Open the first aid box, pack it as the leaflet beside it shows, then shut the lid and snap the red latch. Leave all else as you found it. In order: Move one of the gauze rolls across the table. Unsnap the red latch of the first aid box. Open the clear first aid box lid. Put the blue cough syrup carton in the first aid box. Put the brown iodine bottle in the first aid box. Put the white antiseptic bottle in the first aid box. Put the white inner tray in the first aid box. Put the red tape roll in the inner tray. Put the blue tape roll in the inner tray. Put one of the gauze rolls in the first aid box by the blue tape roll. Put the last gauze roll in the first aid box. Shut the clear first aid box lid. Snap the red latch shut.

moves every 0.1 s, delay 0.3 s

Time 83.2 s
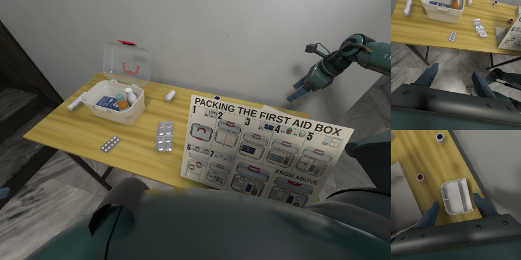C551 R594607381465591524557500582080e619542294 L390593287528577557590500457080e376513190 E481551

R501498501
Re499493501 Le501500500
hold
Re499491502 Le500501500
hold
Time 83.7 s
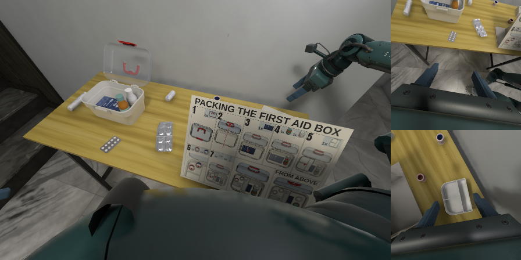C551 R594607381465591524557500582080e619539295 L390593287528577557590500457080e376513191 E481551

R501499500e498490502 Le500499500
Re498491502
Re498491501
R501500500500500499500
R500500500
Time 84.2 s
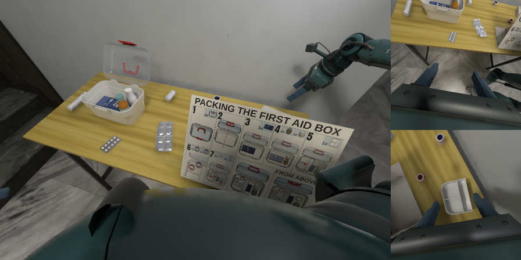C551 R594607381465590524557500582080e618534296 L390593287528577557590500457080e376512191 E481551

hold
hold
hold
R498518503500499500460
R495536506500499500460e490510516
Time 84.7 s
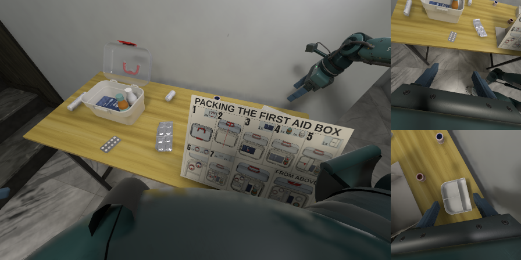C551 R594607381466591524557500582080e618533297 L390593287528577557590500457080e376512191 E481551

R493547507500500500460e487518519 Le500501500
R493546506500500501463e486523517
R494545506e484523518
R494542506500499500500
R496527504
